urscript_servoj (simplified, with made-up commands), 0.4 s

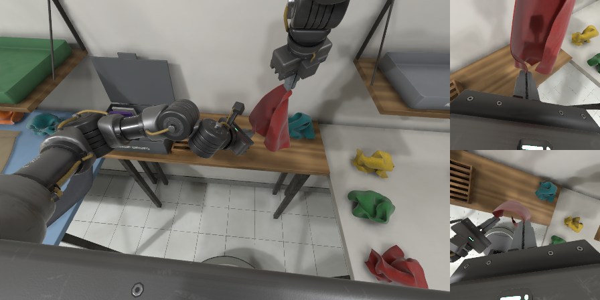R joints 128 11 -117 101 -68 14 149, 568 -116 368, 31 -7 -95, 45 -87 21, 2. L joints 61 21 -76 115 -47 -56 93, 540 -29 193, 62 -51 -59, -71 -69 -14, 2. Torso joints 794. Base. Head 6 54. Camera 123 8 680, 58 6 -81, 10 -99 0
right: servoj([2.2255, 0.1900, -2.0366, 1.7610, -1.1885, 0.2527, 2.5923])
right: rq_move(251)
left: servoj([1.0685, 0.3708, -1.3182, 2.0129, -0.8163, -0.9804, 1.6290])
left: rq_move(251)
set_torso([0.794])
set_base([0.000, 0.000, 0.0000])
set_head([0.1004, 0.9512])

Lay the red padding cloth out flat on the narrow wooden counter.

right: servoj([2.2164, 0.2269, -2.0494, 1.8826, -1.1143, 0.1829, 2.4526])
right: rq_move(255)
left: servoj([1.1788, 0.4327, -1.3083, 2.0715, -1.0874, -0.8035, 1.7673])
left: rq_move(255)
set_base([0.000, 0.000, -0.0002])
